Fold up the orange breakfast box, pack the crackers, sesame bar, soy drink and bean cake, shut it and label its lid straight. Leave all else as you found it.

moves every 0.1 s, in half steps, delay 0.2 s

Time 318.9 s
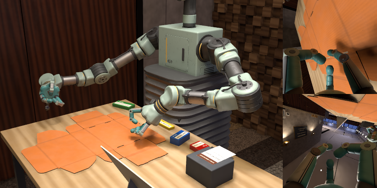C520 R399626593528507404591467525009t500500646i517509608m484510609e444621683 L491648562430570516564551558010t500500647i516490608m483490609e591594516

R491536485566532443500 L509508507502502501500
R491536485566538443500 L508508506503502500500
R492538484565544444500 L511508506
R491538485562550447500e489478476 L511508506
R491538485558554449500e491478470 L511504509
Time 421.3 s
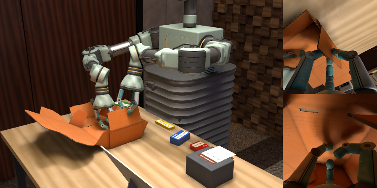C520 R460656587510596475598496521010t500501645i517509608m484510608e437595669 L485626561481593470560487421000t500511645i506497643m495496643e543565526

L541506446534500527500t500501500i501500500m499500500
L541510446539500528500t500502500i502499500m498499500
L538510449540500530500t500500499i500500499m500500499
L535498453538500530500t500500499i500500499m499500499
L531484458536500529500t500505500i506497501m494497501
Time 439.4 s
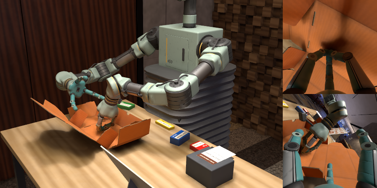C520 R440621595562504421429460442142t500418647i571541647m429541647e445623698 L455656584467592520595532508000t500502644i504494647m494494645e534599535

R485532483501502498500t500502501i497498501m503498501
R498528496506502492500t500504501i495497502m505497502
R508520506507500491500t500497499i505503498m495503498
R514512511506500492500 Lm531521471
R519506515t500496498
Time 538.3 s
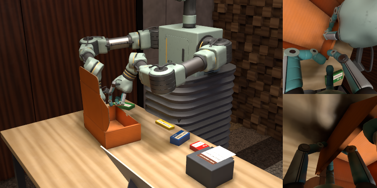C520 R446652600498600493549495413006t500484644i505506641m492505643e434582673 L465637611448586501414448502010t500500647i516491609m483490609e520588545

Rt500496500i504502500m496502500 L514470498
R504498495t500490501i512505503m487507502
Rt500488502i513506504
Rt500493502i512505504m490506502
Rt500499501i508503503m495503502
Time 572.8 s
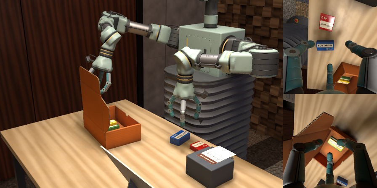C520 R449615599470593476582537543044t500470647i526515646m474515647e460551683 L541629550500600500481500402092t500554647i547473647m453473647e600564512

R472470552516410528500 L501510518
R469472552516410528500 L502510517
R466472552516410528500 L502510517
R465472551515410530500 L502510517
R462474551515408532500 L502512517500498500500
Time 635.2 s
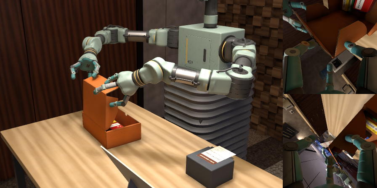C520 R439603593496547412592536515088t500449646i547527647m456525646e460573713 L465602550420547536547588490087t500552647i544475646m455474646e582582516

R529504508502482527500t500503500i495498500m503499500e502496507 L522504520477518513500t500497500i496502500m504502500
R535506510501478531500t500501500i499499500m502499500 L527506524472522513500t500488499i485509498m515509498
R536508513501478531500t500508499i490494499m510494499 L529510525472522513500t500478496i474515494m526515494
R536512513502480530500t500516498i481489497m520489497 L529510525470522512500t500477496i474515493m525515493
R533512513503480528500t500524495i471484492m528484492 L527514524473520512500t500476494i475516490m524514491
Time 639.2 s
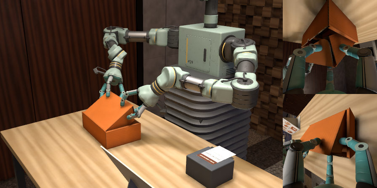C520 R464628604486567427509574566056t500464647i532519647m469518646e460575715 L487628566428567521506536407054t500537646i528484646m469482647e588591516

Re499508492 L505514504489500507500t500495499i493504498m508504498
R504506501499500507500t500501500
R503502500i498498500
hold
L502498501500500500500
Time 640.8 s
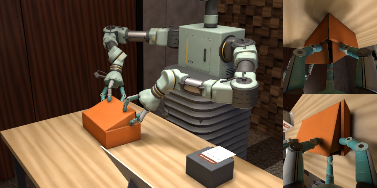C520 R465634607490574433512568573058t500462647i532519647m469518646e460574714 L490634565436573521507534406055t500537646i528484646m468482646e587590516

R505512517505508478500t500490499 L519512495517494485500t500508501m490495500
R506516518499510476500t500491499 L520516498521492489500i510494501m490495500
R508520516495512473500t500495500 L518520499526488493500t500502500
R509526515493514474500 L519526502528486494500t500501500i503498501m496498500
R511530511493514477500t500501500 L515530504527486495500i502499500
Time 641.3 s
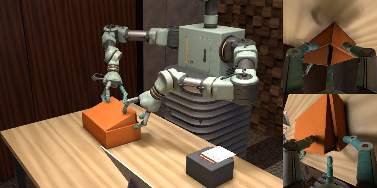C520 R465636610500578438526560575082t500448646i542524647m459524646e460573715 L493636565444578528517543411080t500548647i540477646m456475647e588587515

R511530509494512482500t500503500e504526508 L512532504520488498500t500501500m501501500
R511532506496508486500t500504500e502522501 L509532505514492498500m502502500
R508530503t500505500e499516494 L508530503m503503500
R506528502t500506500 L508528503m504503500
R504524501t500506500 L505524504m505504500
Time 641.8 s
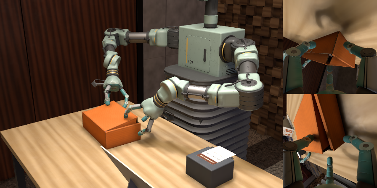C520 R467642612506575434541559570085t500445646i542524647m458524646e461578719 L496642565444575535525556421087t500549647i543476647m452472647e592592515

R503520502t500506500 L503520502
Rt500506500 Lm505503500
hold
Rt500505500 Lm505503500
Lm505504500
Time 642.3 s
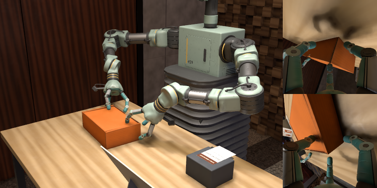C520 R467647612507574433542559569083t500449646i542524647m458524646e461581719 L496647566443574536526557422085t500549647i543475647m455474646e593596515

Rt500506500
Lm506505500
hold
Rt500506500
Lm507506500
R503494502 L503494502
R502484504t500506500 L504484501
R501476506 L506476499m508506499
R501468506t500505500 L504470498m506505499
R502464504t500502500 L504466498m501501500
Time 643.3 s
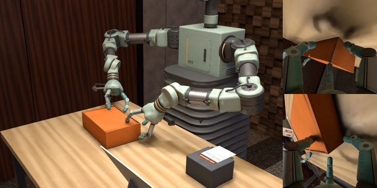C520 R467646613506574433542559569082t500451647i542524647m458524646e461580719 L496646565443574536525557422083t500549647i543475647m457475647e593595515

R500466503t500497500 L504466498m496497501
R502474501t500495500 L504474498m495496501
R502484501
hold
hold
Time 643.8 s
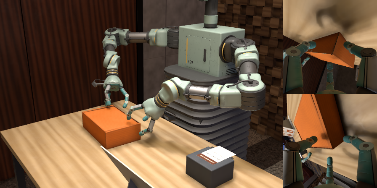C520 R467641613507574434542558569080t500453647i542524647m458524646e462578720 L497641565444574536526557422081t500550647i543475647m459477647e594592514

hold
R492484514503494510500t500505500i496498500m504497500 L515488478513482500500t500492500i493504500m507504500
R480472525506488518500 L526480454523466500500t500488500i490506500m510506500
R468462534509482525500t500505500i496498500m504497500 L535474433533452500500t500488500i490506500m511506500
R463458534512478527500t500505500i496497500m504498500 L535472426537448501500t500488500i489506500m511506500
R454460530514474531500t500505500i496497500m504498500 L535472420539446503500t500488500i489506500m511506500
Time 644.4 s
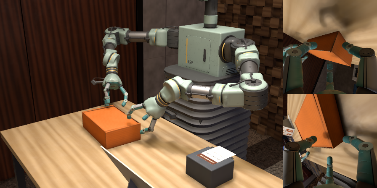C520 R465639615505575435539559571076t500454647i540523647m460523646e462576722 L498639562441573535531561427071t500543647i538478647m462478647e597591514

R449464523515472532500t500505500i496497500m504498500e499460492 L535476420542446502500t500495500i495503500m504502500
R442470515517472534500t500505500i495498500m504498500e496458482 L533478419543448503500t500492497i489506496m511506496
R438472507517472534500t500505500i495498500m504498500 L532480418545448505500t500496500i497502500m503502500
R436478503518472532500t500505500i495498500m504498500 L530482417546450506500t500493498i491505497m509505497
R436480498516472531500t500505500i495497500m504498500 L528482415546452506500t500485495i482510492m518510492
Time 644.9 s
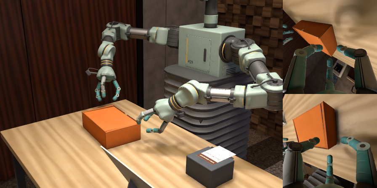C520 R457633620501581441517558580064t500461647i535520647m465520646e463569723 L503634549430565531550575456044t500530647i527485647m474485647e614591512

R435482495516472528500t500505500i495497500m504498500 L527484414548454507500t500498499i497501499m503502499
R434486494516474528500t500505500i495497500m504498500 L527484414548454507500t500505502i506497503m494497503
R432486495516474525500t500505500i495497500m504498500 L525486413549456508500t500509504
R432486495516474525500t500505500i495497500m504498500 L527486411551456510500
R432486495515476522500t500505500i495497500m504498500 L525488410551458512500
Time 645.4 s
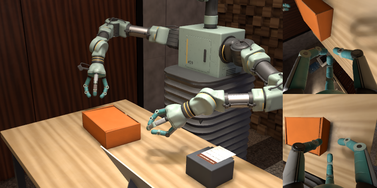C520 R443629620493587450487549586048t500469647i527516647m471517646e462563717 L509631530418552524554584503022t500521644i516491644m485491644e627591514

R434484496515476522500t500505500i495497500m504498500 L525488410553460514500
R433482501517476521500t500505500i495497500m504498500 L525490410553462514500
R433482504515476520500t500505500i495497500m504498500 L525488410554464515500
R435480508516476518500t500505500i495497500m504497500 L522488411556464516500
R436478510515478517500t500505500i495497500m504497500 L522488411558466517500
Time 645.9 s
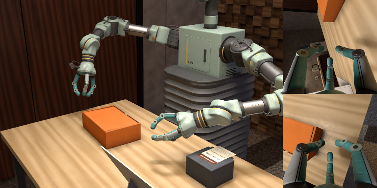C520 R431627620488590457468537587035t500476647i521512647m476514646e460560710 L513629514410540516543580542035t500526647i522488646m478488646e635594516

R438476515516478515500t500505500i495497500m504497500 L522488411558468517500e502554517
R441476517514480514500t500505500i495497500m504498500 L524488415555472518500e496558518
R456480514510484510500t500505500i495497500m504498500 L518490438540480514500
Rt500505500i495497500m504498500 L513494464524488509500
Rt500505500i495497499m504498500
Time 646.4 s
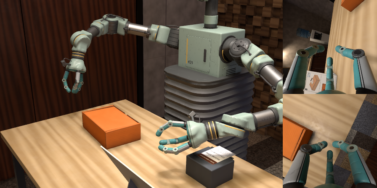C520 R417623622483592466449522583018t500485647i513508647m482510646e460557704 L517626495403525507520557580035t500526647i522487646m478488646e638601519

Rt500505500i495497499m504498500
Rt500505500i495497500m504497500
Rt500505500i496497500m504497500
Rm504497500
Rm504498500
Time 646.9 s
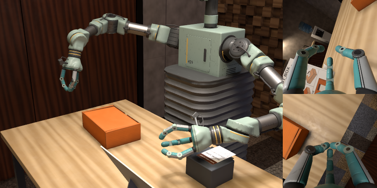C520 R414622622482593467445519582004t500492647i507504647m487507647e459556702 L518626490402521504514549586035t500526647i522487646m478488646e638605520

Rt500503499m505498500 L500496503
R500500503m505497500
Rm505497500
Rt500506497i493495496m505497497 L500496503
Ri494496496
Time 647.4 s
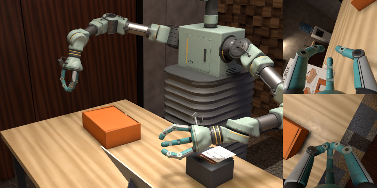C520 R414622622482593467445519582000t500493648i506504648m492505647e459556702 L518626490402521504514549586035t500526647i522487646m478488646e638605520

Ri494496497m504498497
Rt500506497i493495496m505497497
hold
B497499504
Ri494496496 B490494516
Rt500505497 B480488534
B470482550
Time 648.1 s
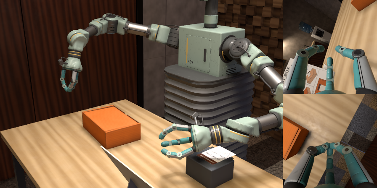C520 R413622622482593467445519582000t500494648i506504648m492504647e459556702 L518626490402521504514549586035t500526647i522487646m478488646e639604520

B463478560
R503494508 B459475565
B459475566
B463477561
B471482550
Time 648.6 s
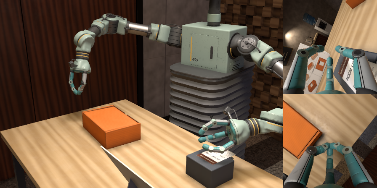C520 R429621609489593464431519570000t500494647i506504647m492504647e459556696 L557625498403520486498549587035t500526647i522487646m478488646e669604549

B480488534
Rt500504498i494497497 B490494516
hold
hold
Ri495497497
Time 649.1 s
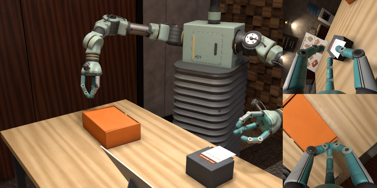C520 R443622600495593463421519559000t500493647i506504647m492504647e459556689 L586625510407521471484549586035t500526647i522487646m478488646e689605578

hold
Rt500504497
hold
hold
hold
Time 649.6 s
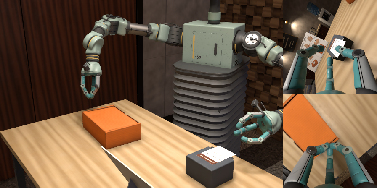C520 R443622599494593463421519559000t500493647i506505647m493504647e459556690 L586626509407521471484549586035t500526647i522487646m478488646e689604578

Rt500504498
hold
hold
L498520501
L496544500e477546505
L493566500e469566510
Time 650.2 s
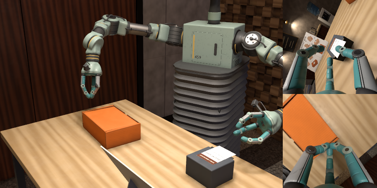C520 R443622599494593463421519559000t500493647i506504647m493504647e459556690 L586626509407521471484549586035t500526647i522487646m478488646e689604578

L491572501t500499500i499500500m501500500e464574513
Ri495498497 L488568500t500496498i495502498m505503498e461572513
L485558498t500499500i500499500m501500500e459564509
L475538494t500497499i496502499m504502499e458548501
L469520491t500499501i499501501m501500501
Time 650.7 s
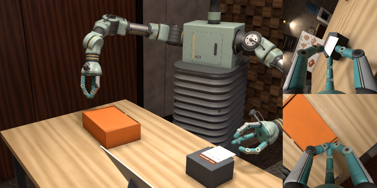C520 R443622599495593463421519559000t500493647i506504647m493504647e459556690 L585637509406521471484549586033t500525646i521488646m479488646e685615580

L463506490t500497501i498502501m502501501
L460498489t500499500i499501500m502501500
L464492492t500490496i488507494m512507494
L470490493t500496498i496502498m504503498
L481490496t500492497i490506495m510506495
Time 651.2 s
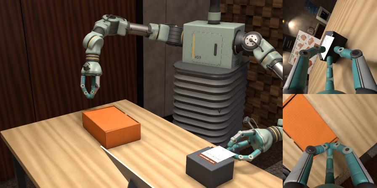C520 R443622599494593463421519559000t500493647i506504647m493504647e459556690 L580642507406520471484549586027t500522647i519489646m482489647e678621579

Lt500505502i506497503m495497503
Lt500500501i499500500m501501500
Lt500502503i503498504m497498504
Lt500498501m500500502
Lt500498501i500500502m500500502
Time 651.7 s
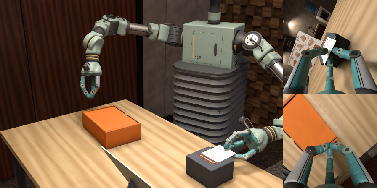C520 R443622599495593463421519559000t500493647i506504647m493504647e459556690 L575641506407521471484549586015t500517645i513492644m488493644e675621577

Lt500496501i497502501m503502501
Lt500496500i496502500m504502500
Rt500503498 Lt500495500i496502500m504502500
Lt500495500i495503500m505503500
Lt500495500
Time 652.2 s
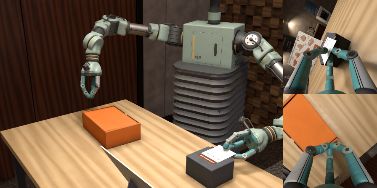C520 R443622599495593463421519559000t500493647i506504647m493504647e459556690 L575641506407521471484549586012t500514647i512493647m489494647e675621577

Rt500504498 Lt500495500i495503500m505503500
L499496503t500499499i497501498m503501498
Lt500493496i489506493m511506493
Lt500486491i481511486m519511486
Lt500481488i475514480m526514479
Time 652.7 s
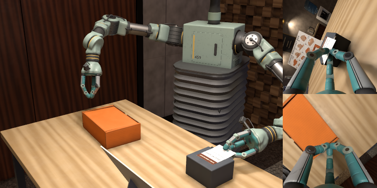C520 R443622599494593463421519559000t500493646i506504647m493504647e459556690 L575641506407521471484549586002t500508647i509495648m492496648e675621577

Lm525514480
Li475514481m525514480
Lt500482488i475515480m525515479
hold
hold
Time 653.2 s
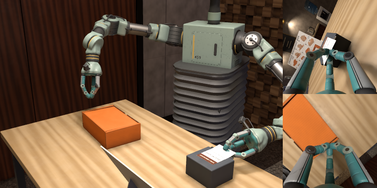C520 R443622599495593463421519559000t500493646i506504647m493504647e459556690 L575641506406520471484549586000t500505645i507496646m494497646e674621577

L501484502
L498470501
L498454501
L498444501t500485491i478513484m522513483
L501434502t500487492i480512486m520512485
L502426503t500488493i482511488m518511487
L502418503
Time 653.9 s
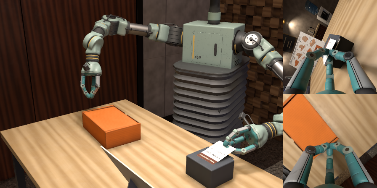C520 R443622599495593463421519559000t500493646i506504647m493504647e459556690 L574636505407521471484549586000t500505645i507496646m494497646e676618576

L503416505
L503436505
L505460504
L502482503
hold
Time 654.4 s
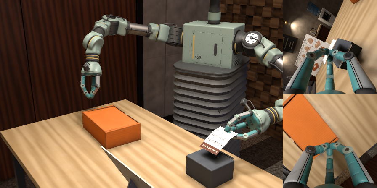C520 R443622599495593463421519559000t500493646i506504647m493504647e459556690 L575622506407521471484549586000t500506645i507496646m494497646e679609573

hold
hold
L466488528502500499500
L434482553e486462478
L409476574502502496500e477444467
